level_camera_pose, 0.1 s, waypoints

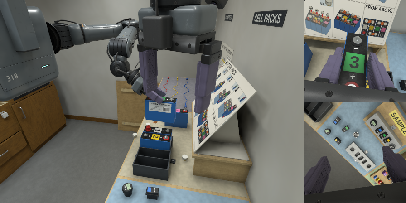R 33 110 249, 3 100 5, 73 2 -69, 94. L 32 299 627, 80 56 -20, -25 1 -97, 45. Base. Camera 563, -1 45 89, 100 2 0
R508528312503600505573502431094 L508575407580556480475501403045 B500500500

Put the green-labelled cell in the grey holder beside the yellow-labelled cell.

R508528312503600505573501431094 L504573395580555478473500404034
